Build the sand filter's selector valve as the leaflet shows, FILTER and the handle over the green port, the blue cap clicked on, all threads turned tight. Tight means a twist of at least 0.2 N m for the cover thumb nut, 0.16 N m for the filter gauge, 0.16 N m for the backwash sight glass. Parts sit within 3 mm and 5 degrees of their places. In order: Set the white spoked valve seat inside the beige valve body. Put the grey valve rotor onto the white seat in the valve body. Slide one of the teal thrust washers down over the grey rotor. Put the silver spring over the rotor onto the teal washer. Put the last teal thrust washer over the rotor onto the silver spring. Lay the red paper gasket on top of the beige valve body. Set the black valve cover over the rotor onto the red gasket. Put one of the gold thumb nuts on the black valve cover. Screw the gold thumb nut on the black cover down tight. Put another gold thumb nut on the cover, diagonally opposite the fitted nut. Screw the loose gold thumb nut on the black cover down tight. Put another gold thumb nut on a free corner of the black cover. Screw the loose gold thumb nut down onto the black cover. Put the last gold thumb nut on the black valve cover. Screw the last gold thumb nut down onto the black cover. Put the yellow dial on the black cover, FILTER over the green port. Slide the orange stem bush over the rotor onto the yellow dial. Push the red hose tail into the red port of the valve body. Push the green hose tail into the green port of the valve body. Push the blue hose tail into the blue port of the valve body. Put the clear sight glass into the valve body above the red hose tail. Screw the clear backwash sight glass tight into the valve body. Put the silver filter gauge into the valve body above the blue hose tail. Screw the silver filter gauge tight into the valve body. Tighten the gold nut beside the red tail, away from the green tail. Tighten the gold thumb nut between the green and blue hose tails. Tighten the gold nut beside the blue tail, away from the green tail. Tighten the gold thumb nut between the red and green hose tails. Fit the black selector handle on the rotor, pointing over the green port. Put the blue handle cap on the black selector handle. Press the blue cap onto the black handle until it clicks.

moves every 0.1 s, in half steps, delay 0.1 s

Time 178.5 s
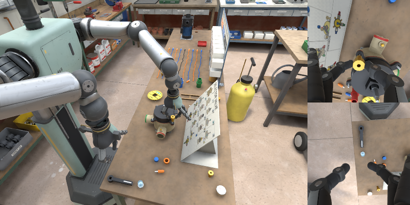C541 R452639345500600500522500597036t500472645i523599633m500526647r477601631e394547305 L516670420500600501400500501019t500520644i523411640m500483646r477423646e474571476

L498506501
hold
L497500503
hold
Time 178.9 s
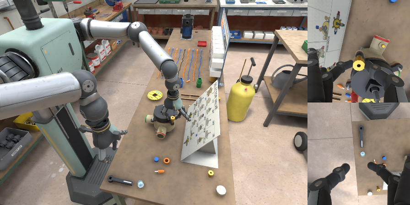C541 R452639344500600500522500597036t500472645i523599633m500526647r477601631e394547305 L516671420501600501400501501019t500520644i523411640m500483646r477423646e474572475

hold
hold
hold
L497498503
hold
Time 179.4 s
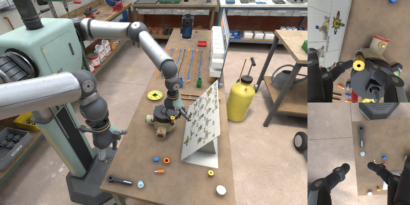C541 R452639345500600500522500597036t500472645i523599633m500526647r477601631e394547305 L516671420501600501400501501019t500520644i523411640m500483646r477423646e474572476

hold
L497502503t500481492m500529486
L497506503500508500500
L497504503500546500500
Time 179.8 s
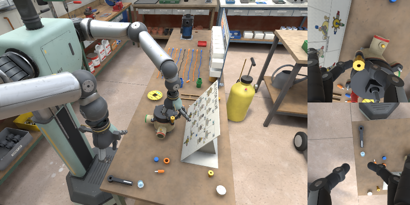C541 R452639345500600500522500597036t500472645i523599633m500526647r477601631e394547305 L516672420501600501400501502019t500520644i523411640m500483646r477423646e474572476

L497502505501588498500m500528487
L495502505501610498500e499470498
L495500505500614500500
L497500505500616500500
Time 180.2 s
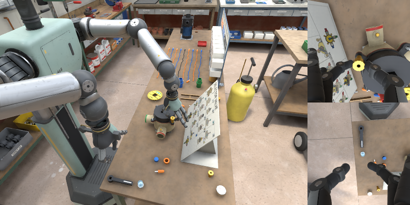C541 R452639345500600500522500597036t500472645i523599633m500526647r477601631e394547305 L516672420502600499421502561019t500519644i523411640m500482646r477423646e474568476

L497500505500616500500e499486498
L497500505501614498500t500483493e500496500
L497500505501614498500
L497502505501614498500e498498493
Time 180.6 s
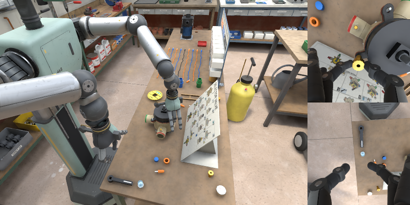C541 R452639345500600500522500597036t500472645i523599633m500526647r477601631e394547305 L516672420502600497493503600019t500519644i523411640m500482646r477423646e474564477

L494500507501614498500e499506496
L496500507501614498500m500527487e499502496
L496500507502614501500e498502491
L496500507502612499500e498506491
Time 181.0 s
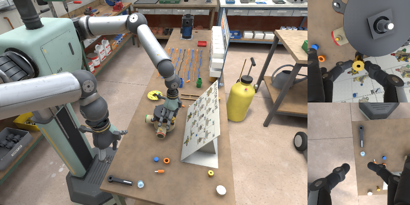C541 R452639344500600500522500597036t500472645i523599633m500526647r477601631e394546305 L516672420500600495571503571019t500519644i523411640m500482646r477423646e474562477

L496500507501614498500e498506491
L496500507501614498500e497508487
L496500507502606499500t500487495m500521491e498514485
L496500507502566501500t500495499m500507498e502518494
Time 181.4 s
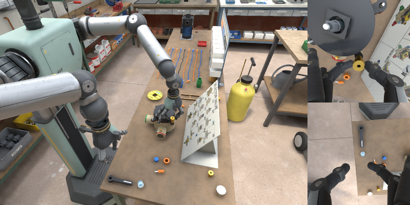C541 R452639344500600500522500597036t500472645i523599633m500526647r477601631e394547305 L516672421498600496600502494019t500520644i523411640m500483646r477423646e474562476

L496500507500526500500t500499500m500499500e501518498
Lt500500499
Lt500500499m500499500
Lt500500499m500499500
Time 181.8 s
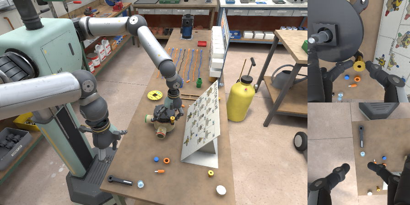C541 R452639345500600500522500597036t500472645i523599633m500526647r477601631e394547305 L516672421497600496596502474023t500522645i523411640m500482646r477423646e474564476

Lt500501499m500497500
Lt500502500m500496500
L498498501500496500500
L498494499502462499500
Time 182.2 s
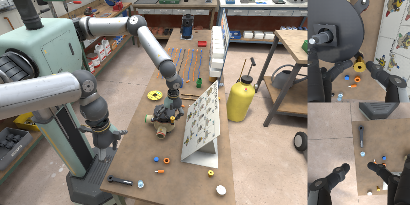C541 R452639345500600500522500598036t500472645i523599633m500526647r477601631e394547305 L516672421497600496597502474027t500524644i523411640m500479646r477423646e474565476

L499490496503416497500
L501492496502392499500
L500498500502386501500i500494496m500499500r500489494
L498500501499388502500i500491493m500498500r500486492
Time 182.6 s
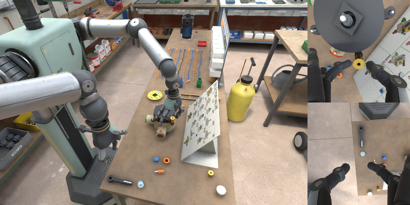C541 R452639345500600500522500597036t500472645i523599633m500526647r477601631e394547305 L516671420499600498594501535029t500525644i523411640m500478646r477423646e474568476

L497498503499386502500t500501501i500493495r500486492e501528498
L497496503500388500500r500487491
L496494501500388500500i500496497r500489492e497514495
L497494503499388502500t500501500i500496496r500490493e495506495
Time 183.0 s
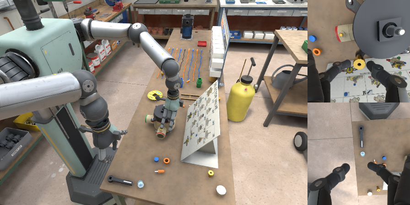C541 R452639345500600500522500597036t500472645i523599633m500526647r477601631e393547305 L516671420499600498536502593032t500525645i523405636m500476646r477406636e475574477

L499496504499386502500i500496496e496502491
L499500504500386500500i500496497r500496497e496504493
L498498501500386500500i500493494e498502491
L497498503498386499500e501500498
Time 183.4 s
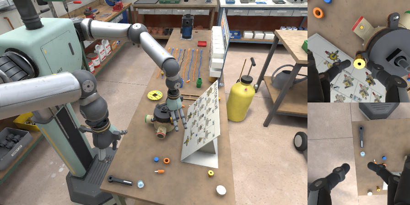C541 R452639344500600500522500597036t500472645i523599633m500526647r477601631e394547305 L516671420499600499453501588032t500526645i523404635m500476646r477398630e475574477

L497498503498388499500t500499500e501500498
L499500504498386501500t500496500m500503500
L498502501499388502500t500495500m500504500
L497502503499422502500t500495500
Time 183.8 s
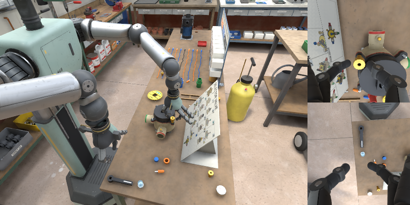C541 R452639345500600500522500597036t500472645i523599633m500526647r477601631e394547305 L516671420499600498403500524030t500525645i523398630m500477646r477397629e475575478

L498500501500468500500t500495500m500504500
Lt500499500m500500501
L497498503501504498500t500493498i500501501m500509498r500501501
L499498504501540498500t500486494i500504503m500521491r500504504e498488493
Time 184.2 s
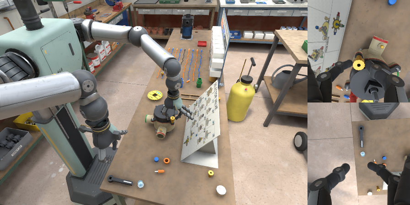C541 R452639345500600500522500597036t500472645i523599633m500526647r477601631e393547305 L516671420499600499400499500025t500522645i523398630m500479647r477397629e475578478

L499498504500584500500t500479491i500507506m500530485r500507506
L499498502500610500500i500507506m500528486r500508506
L499498504500614500500t500479491i500506505m500528487r500507505e497474487
Re505496503 L499496504499612498500i500507505r500506505
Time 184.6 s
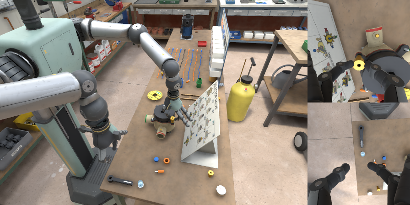C541 R452639344500600500522500597036t500472645i523599633m500526647r477601631e394547305 L516672420499600499419500558019t500520644i523404635m500483645r477405635e475575477

L499496502499614498500r500507504
L499496502501614498500i500504503r500507504
L499496502501612498500i500504502r500507504
L499496502500614500500i500504502r500507504
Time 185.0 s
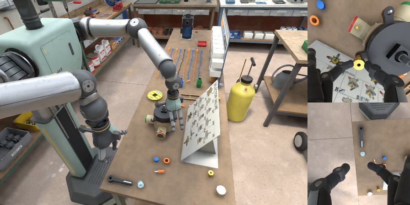C541 R452639345500600500522500597036t500472645i523599633m500526647r477601631e394546305 L516672420499600499489501599019t500520644i523410639m500483646r477413640e474568476

L499496502500614500500i500502501r500507504e497494489
L499496502501614498500i500504502r500506503e499500496
L499496502501614498500i500505503e499500496
L499496502501612498500e498500491
